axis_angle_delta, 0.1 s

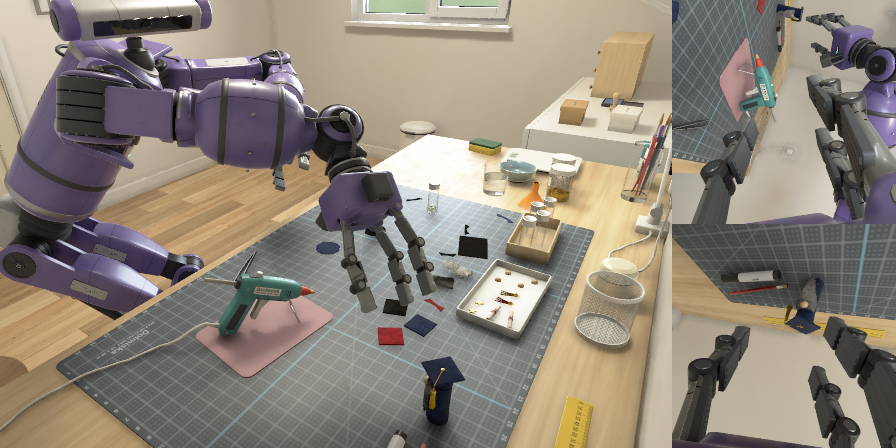R 570 -743 165, 15 -73 -67, 93 33 -15, 68. L 466 -294 174, -3 -98 -20, 42 -20 89, 56. Camera 416 -1229 536, 15 87 -47, 98 -18 -2

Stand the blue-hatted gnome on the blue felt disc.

right position: 2.4 -1.4 -0.3; rotation: -0.53 -0.56 -0.64 9.4
left position: 0.8 4.5 2.1; rotation: -0.29 -0.07 -0.96 0.3
